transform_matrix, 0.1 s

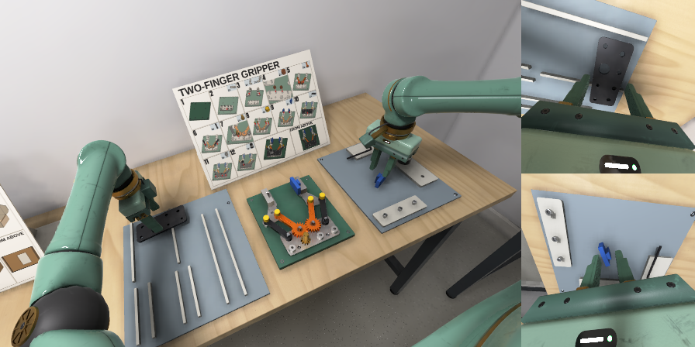R 487 -251 58, 1 1 -100, 95 30 2, 27. L 624 336 43, 0 -11 -99, 100 0 0, 64. Base. Camera 161 178 556, 67 -20 -72, -39 -92 -10
right matrix: -0.304 0.952 0.014 0.487 0.953 0.304 0.011 -0.251 0.006 0.016 -1.000 0.058; gripper: 0.027
left matrix: 0.001 1.000 0.001 0.624 0.994 -0.001 -0.107 0.336 -0.107 0.001 -0.994 0.043; gripper: 0.064
base: 0.000 0.000 0.000

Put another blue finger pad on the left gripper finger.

right matrix: -0.384 0.923 0.006 0.484 0.923 0.384 0.005 -0.260 0.003 0.007 -1.000 0.049
left matrix: 0.001 1.000 0.001 0.624 0.994 -0.001 -0.106 0.336 -0.106 0.001 -0.994 0.043
